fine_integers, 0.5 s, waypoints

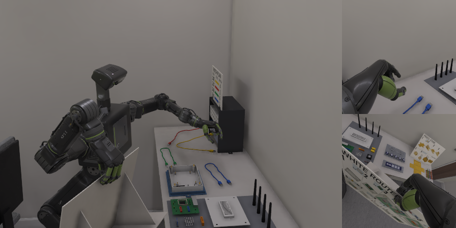R 321 -591 374, -27 1 -96, 96 0 -27, 0, tips 15 37 124, 20 49 125, 4 49 123, -12 46 121, -28 48 109. L 535 222 195, 50 -50 -71, -86 -23 -45, 17, tips 16 -24 124, 15 -70 125, 6 -43 74, -10 -40 66, -21 -39 60. Base. Camera 789 -1472 905, -27 91 -32, 96 28 -2
32118,-59092,37376,-20723,-20684,2816,0,1495,3653,12362,2038,4929,12494,401,4880,12345,-1221,4635,12146,-2773,4788,10860,53516,22196,19484,21272,-19293,11818,1706,1552,-2449,12434,1538,-6986,12522,628,-4323,7393,-964,-4008,6595,-2107,-3921,5964,0,0,0

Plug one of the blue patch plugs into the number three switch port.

32106,-59095,37453,-20728,-20690,2802,0,1302,6043,11270,1929,3293,11682,441,4630,12218,-1123,4219,11943,-2812,4799,10874,46891,9909,17997,23064,-13802,8574,1773,1543,-2468,12433,1531,-7011,12561,624,-4336,7418,-974,-4030,6546,-2082,-3925,5969,-12,-7,6
